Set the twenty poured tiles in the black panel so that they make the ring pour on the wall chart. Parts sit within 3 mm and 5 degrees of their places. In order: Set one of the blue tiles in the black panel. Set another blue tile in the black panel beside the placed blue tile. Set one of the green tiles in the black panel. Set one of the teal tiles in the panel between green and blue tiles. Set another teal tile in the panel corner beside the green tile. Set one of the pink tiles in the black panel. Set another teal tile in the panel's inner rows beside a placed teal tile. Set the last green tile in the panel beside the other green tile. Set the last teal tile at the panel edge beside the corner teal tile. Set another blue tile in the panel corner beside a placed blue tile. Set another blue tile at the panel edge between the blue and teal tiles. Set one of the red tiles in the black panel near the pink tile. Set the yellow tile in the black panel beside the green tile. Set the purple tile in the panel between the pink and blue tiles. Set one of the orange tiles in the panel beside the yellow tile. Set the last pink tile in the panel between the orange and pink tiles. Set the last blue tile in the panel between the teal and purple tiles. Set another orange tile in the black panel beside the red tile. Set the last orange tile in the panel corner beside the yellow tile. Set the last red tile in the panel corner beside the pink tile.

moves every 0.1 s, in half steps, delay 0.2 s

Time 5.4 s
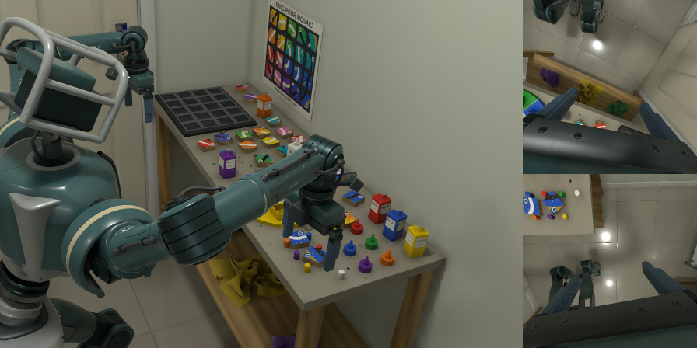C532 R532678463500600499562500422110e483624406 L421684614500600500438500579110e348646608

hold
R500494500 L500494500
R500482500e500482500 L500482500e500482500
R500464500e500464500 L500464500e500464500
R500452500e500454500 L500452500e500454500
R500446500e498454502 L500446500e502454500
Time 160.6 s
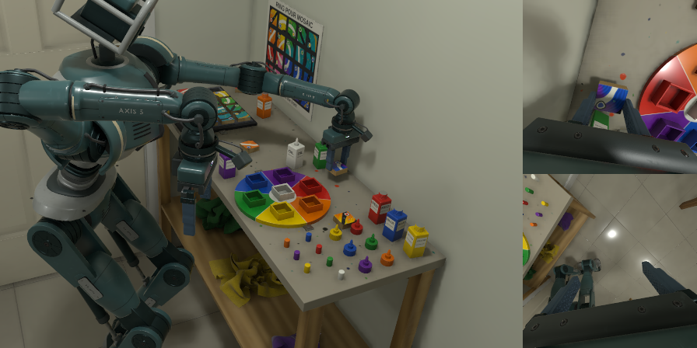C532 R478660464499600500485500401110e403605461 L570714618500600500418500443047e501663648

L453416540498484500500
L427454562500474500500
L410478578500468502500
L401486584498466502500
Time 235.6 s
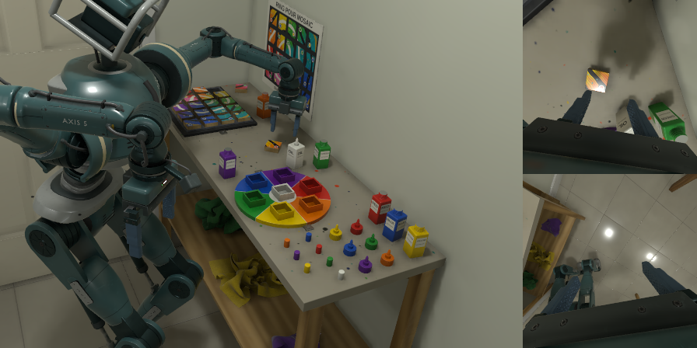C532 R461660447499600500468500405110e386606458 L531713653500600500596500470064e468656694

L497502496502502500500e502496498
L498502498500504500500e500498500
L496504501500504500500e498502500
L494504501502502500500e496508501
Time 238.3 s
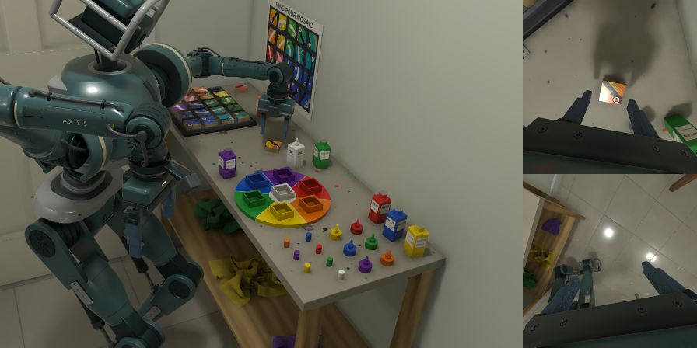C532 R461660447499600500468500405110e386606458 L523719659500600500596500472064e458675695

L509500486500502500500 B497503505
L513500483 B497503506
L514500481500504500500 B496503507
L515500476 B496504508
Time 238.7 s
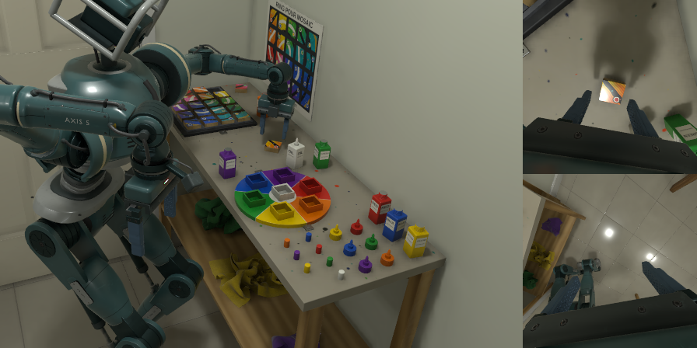C532 R461660449499600500469500405110e387606459 L523719658500600500596500472064e459671698

L517500474500504500500 B495505509
L519498474500504500500 B495505510
L519498472500504500500 B495505510
L518500470500504498500 B495505510
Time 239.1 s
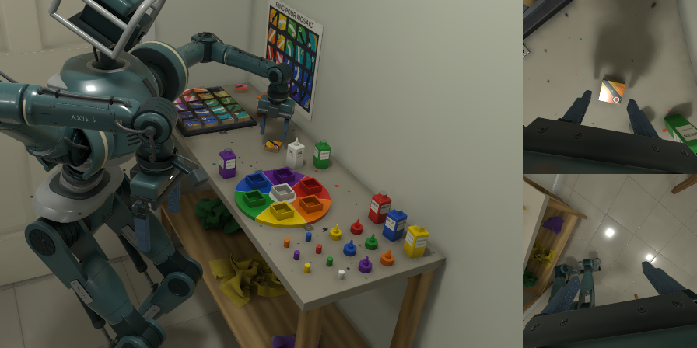C532 R463660453499600500472500404110e389606461 L523719659500600500596500472064e462655700

L520500469500504498500 B494505510
L519500472498504500500 B494505510
L519500472498504500500 B495505510
L517500474500504500500 B496504510
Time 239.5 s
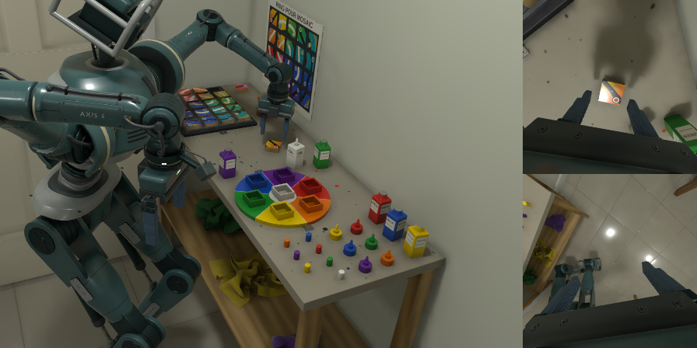C532 R465660457499600500475500403110e391606463 L523719659500600501596500472064e465640699

L515500476500504500500 B496504509
L514500479 B496504507
L513500483500502498500 B496503506
L509500486 B497502505
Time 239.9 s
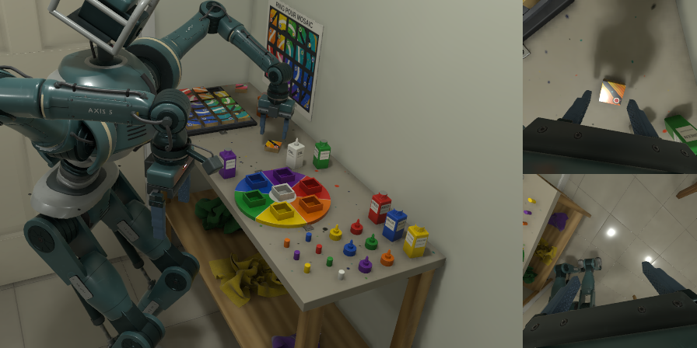C532 R467660461499600500478500403110e392606465 L523719659500600500596500472064e466635698

L508498488500502500500 B498502504
L505498493
L502500498 B499501501
hold
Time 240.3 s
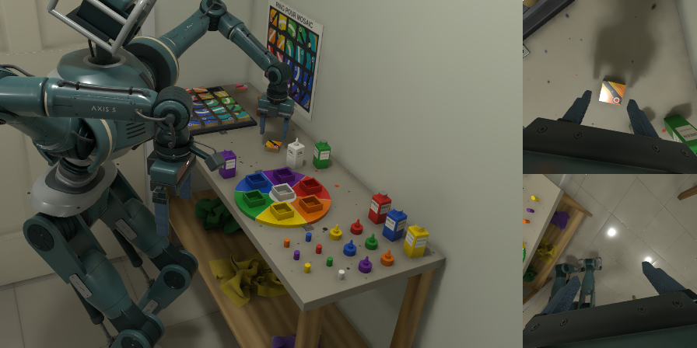C532 R468660463499600500479500402110e393606466 L523719659500600500596500472064e467634698

hold
hold
hold
Le504482491
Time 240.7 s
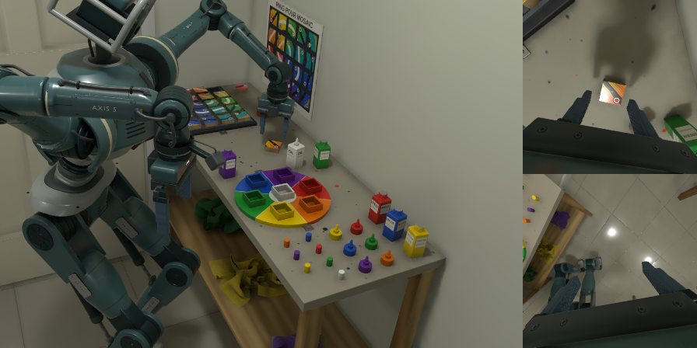C532 R468660464499600500479500402110e393606466 L523719659500600500596500472064e467634698

Le508464480
Le510454471
Le512454469
Le511456467
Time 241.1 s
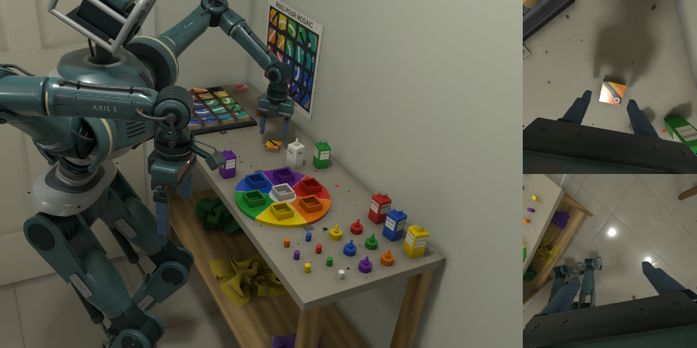C532 R468660464499600500479500402110e393606466 L523719659500600500596500473064e468628695

hold
hold
hold
L505514493500500500496
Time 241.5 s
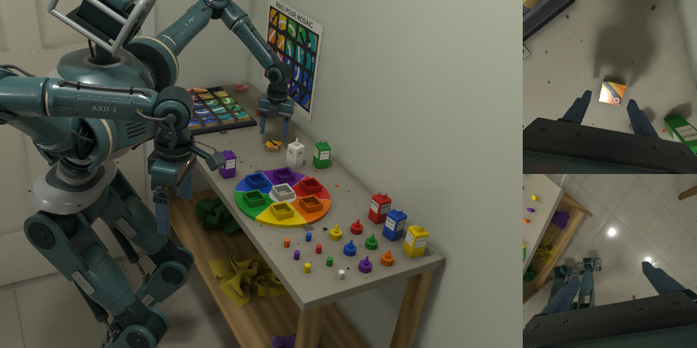C532 R468660463499600500479500402110e393606466 L523719659500600500596500473064e469622690

L508526488498502500500
L505530493e520508488
L502526500500500500500e514504491
L500526500
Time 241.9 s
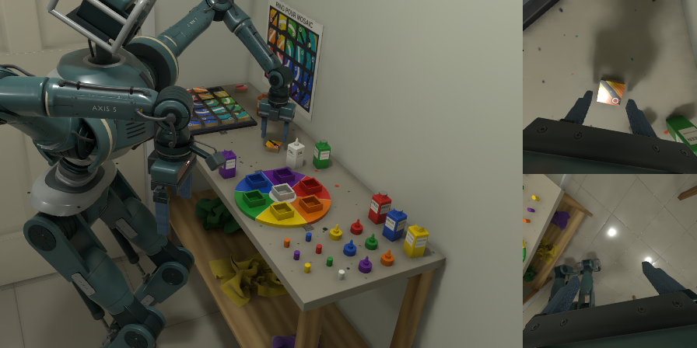C532 R468660464499600500479500402110e393606466 L524723657500600500596500472060e473623689

L500526500
L500520500
L500510500500500500480
hold
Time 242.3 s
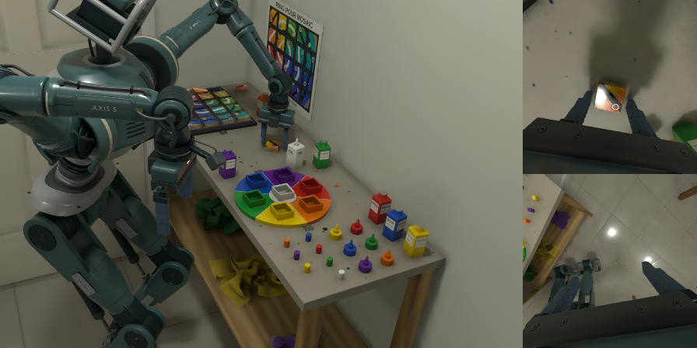C532 R468660464499600500479500402110e393606466 L524728657500600500596500472060e475625688

hold
L500500500
hold
hold
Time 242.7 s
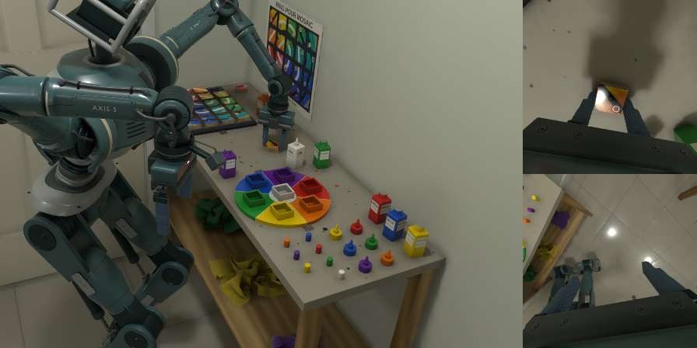C532 R468660464499600500479500402110e393606466 L524729657500600500596500472047e475625688

L500486500500500500492
L499470504500496500500
L488452521500476500500
L476444544500454500500e443472528
L464452565502432500500e433472530
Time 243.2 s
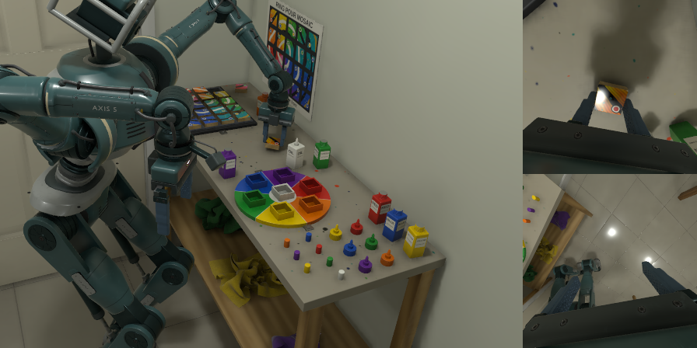C532 R468660463499600500479500402110e393606466 L523723659500600500598500479047e471623690

L457466576502418500500e430474527
L454478581502412500500e435474520
L454482581502410500500e441470510
L454486583502408502500e449468500
